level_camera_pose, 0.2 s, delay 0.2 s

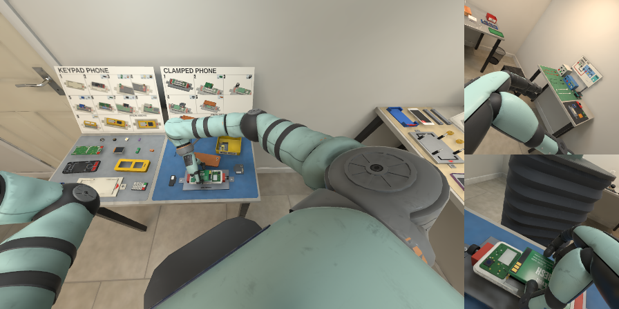R -100 561 288, 43 90 -1, 2 -2 -100, 26, tips 14 14 91, 13 66 92, 5 38 52. L -595 93 -34, -94 17 30, 26 -21 94, 81, tips 13 10 103, 18 -89 104, 3 -89 105. Base. Head -31 53. Camera 1459, 2 82 57, 100 -2 0
R475640322543590499502498400026t500500500i500500500m500500500 L351523242406517530526479594081t500500500i500500500m500500500 B500500500 E500500

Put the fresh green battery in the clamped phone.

R475641322542591498505496400011t500512497i503486495
